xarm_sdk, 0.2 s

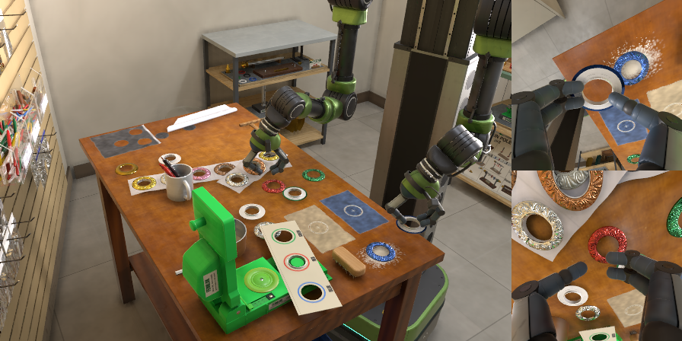R 450 -221 52, -4 4 -100, -80 59 6, 24, tips 0 -21 130, 12 20 130, -12 20 130. L 411 230 79, 0 1 -100, 69 -72 -1, 31, tips 0 24 129, 12 -24 131, -12 -23 131. Base. Camera 1387 571 827, -63 -57 -53, -67 74 1
right.set_servo_cartesian([449.9, -221.3, 51.7, 176.6, 0.4, -126.5])
right.set_gripper_position(161)
right.move_thumb(0.0, -21.1, 129.5)
right.move_index(11.5, 19.9, 130.3)
right.move_middle(-11.5, 19.8, 130.2)
left.set_servo_cartesian([410.6, 230.2, 78.9, -179.6, -0.3, 43.9])
left.set_gripper_position(207)
left.move_thumb(0.0, 23.9, 128.6)
left.move_index(11.5, -24.5, 130.8)
left.move_middle(-11.5, -23.4, 130.6)
base.move(0.0, 0.0, 0.0)

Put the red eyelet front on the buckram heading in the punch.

right.set_servo_cartesian([445.9, -226.1, 47.8, 176.0, 0.1, -126.5])
right.set_gripper_position(163)
right.move_thumb(0.0, -21.6, 129.4)
right.move_index(11.5, 20.2, 130.5)
right.move_middle(-11.5, 20.1, 130.3)
left.set_servo_cartesian([410.6, 230.5, 78.8, -179.6, -0.3, 43.9])
left.set_gripper_position(109)
left.move_thumb(0.0, 19.6, 126.3)
left.move_index(11.5, -20.8, 130.1)
left.move_middle(-11.5, -20.9, 129.4)
base.move(-0.1, -0.1, 0.0)
